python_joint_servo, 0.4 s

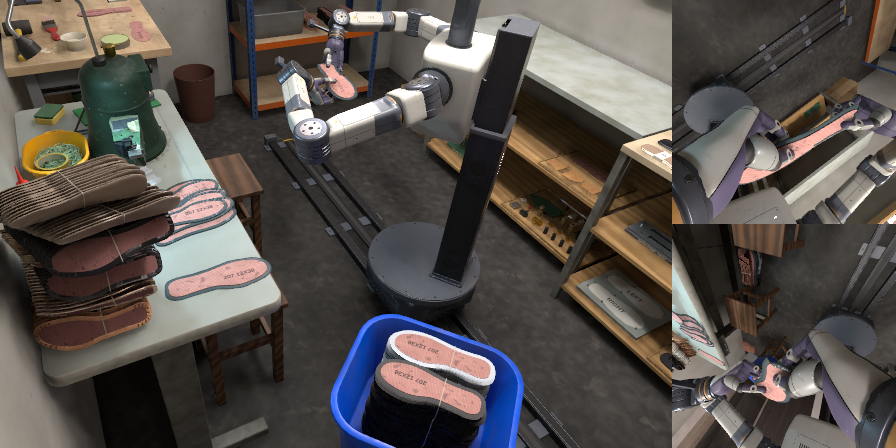R joints 81 45 -81 91 -46 71 -81, 505 -49 923, -42 91 1, 12 7 -99, 0, tips 16 36 124, 21 51 126, 4 50 125, -12 48 121, -28 49 109. L joints 69 53 -69 109 -54 65 -74, 437 49 920, -40 -92 3, -16 11 98, 1, tips 15 -37 125, 21 -55 126, 4 -52 126, -12 -51 122, -28 -53 109. Torso joints 544. Base. Camera -267 1540 1706, 30 -70 -65, -89 -45 6
right.servo_j([1.418, 0.787, -1.412, 1.585, -0.798, 1.238, -1.420])
right.gripper.move(0.000)
right.move_thumb(0.016, 0.036, 0.124)
right.move_index(0.021, 0.051, 0.126)
right.move_middle(0.004, 0.050, 0.125)
right.move_ring(-0.012, 0.048, 0.121)
right.move_little(-0.028, 0.049, 0.109)
left.servo_j([1.211, 0.929, -1.208, 1.904, -0.940, 1.138, -1.286])
left.gripper.move(0.001)
left.move_thumb(0.015, -0.037, 0.125)
left.move_index(0.021, -0.055, 0.126)
left.move_middle(0.004, -0.052, 0.126)
left.move_ring(-0.012, -0.051, 0.122)
left.move_little(-0.028, -0.053, 0.109)
torso.move(0.544)
base.move(0.000, 0.000, 0.000)

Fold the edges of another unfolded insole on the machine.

right.move_thumb(0.017, 0.051, 0.119)
right.move_index(0.021, 0.043, 0.123)
right.move_middle(0.004, 0.047, 0.123)
right.move_ring(-0.012, 0.046, 0.121)
right.move_little(-0.028, 0.048, 0.109)
left.gripper.move(0.000)
left.move_thumb(0.017, -0.055, 0.119)
left.move_index(0.021, -0.049, 0.123)
left.move_middle(0.004, -0.047, 0.124)
left.move_ring(-0.012, -0.047, 0.122)
left.move_little(-0.028, -0.049, 0.109)
